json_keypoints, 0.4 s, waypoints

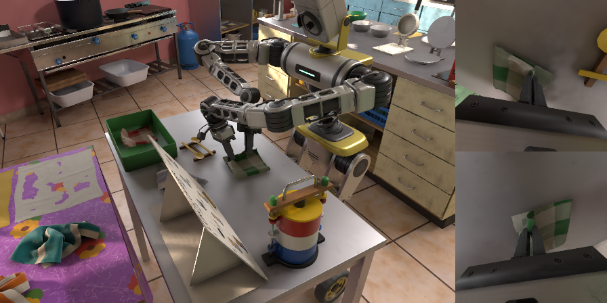R 291 -92 31, 22 27 -94, 9 95 30, 7. L 366 -99 30, -18 31 -93, -9 -95 -30, 2. Base. Camera 920 800 757, -43 -71 -56, -84 53 -4
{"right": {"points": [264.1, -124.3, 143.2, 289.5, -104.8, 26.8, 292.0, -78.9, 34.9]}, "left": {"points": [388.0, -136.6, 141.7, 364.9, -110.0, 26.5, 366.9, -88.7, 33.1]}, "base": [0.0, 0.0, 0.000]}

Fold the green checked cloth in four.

{"right": {"points": [264.3, -124.2, 143.3, 289.8, -103.9, 27.2, 292.1, -80.0, 34.6]}, "left": {"points": [388.0, -136.7, 141.9, 364.5, -114.9, 25.2, 367.4, -84.1, 34.8]}, "base": [0.4, 0.3, 0.000]}
